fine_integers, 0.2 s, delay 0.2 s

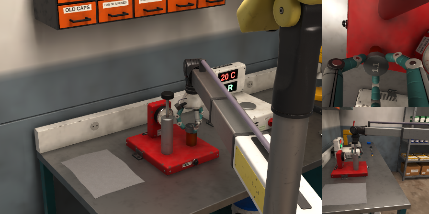R 909 -408 119, 0 0 -100, 96 -28 0, 49, tips 0 -30 146, 29 16 146, -29 18 146. Camera -492 717 978, 75 -52 -40, -57 -82 1
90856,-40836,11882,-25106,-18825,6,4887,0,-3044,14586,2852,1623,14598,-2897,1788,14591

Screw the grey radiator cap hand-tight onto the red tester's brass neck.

91002,-40648,11848,-29745,-9828,75,3401,0,-646,13578,-542,146,12784,186,-262,12972
